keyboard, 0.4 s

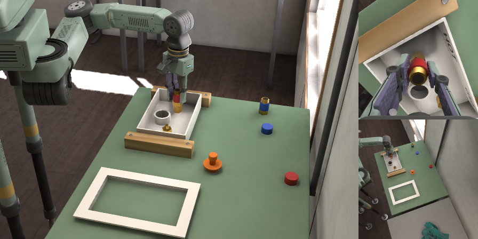R 3 762 1248, 0 100 0, 75 0 -67, 29. Base. Camera 827, 1 57 83, 100 -1 0

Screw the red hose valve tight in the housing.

> e52 x29
